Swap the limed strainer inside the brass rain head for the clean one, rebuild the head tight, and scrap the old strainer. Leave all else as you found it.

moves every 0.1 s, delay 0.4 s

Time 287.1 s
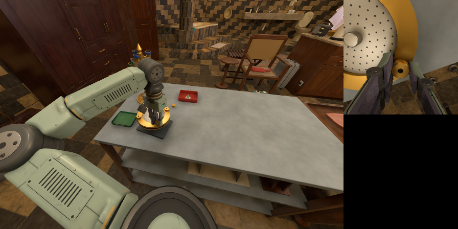C543 R483604346500600500582500442022e419562286 E497544

R500500500500452500500
R500500500500442500500e503476490
R500501500500440500500
R500500500500442500500
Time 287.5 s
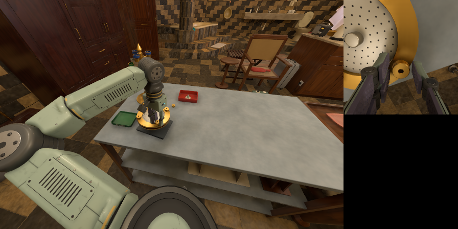C543 R483604346500600500583500444033e419562286 E497544

R500500500500440500500e502491496
R500500500500442500500e501496498
R500500500500442500500e499500499
R500499500500441500500e499502500
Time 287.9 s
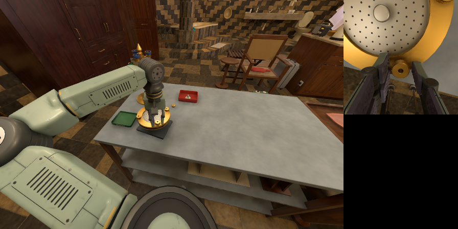C543 R483604346500600500598500520033e421553282 E497544

R500500500500441500500e500500500
R500500500500441500500e499502500
R500500500501442500500e500499499
R500500500500441500500e499502500
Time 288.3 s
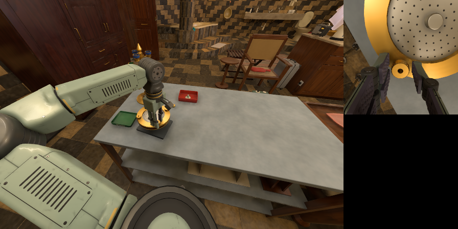C543 R483604346500600500545500589033e421549281 E497544

R500500500500441500500e500501501
R500500500500441500500e500501501
R500500500500441500500e500502501
R500500500500440500500e501499500
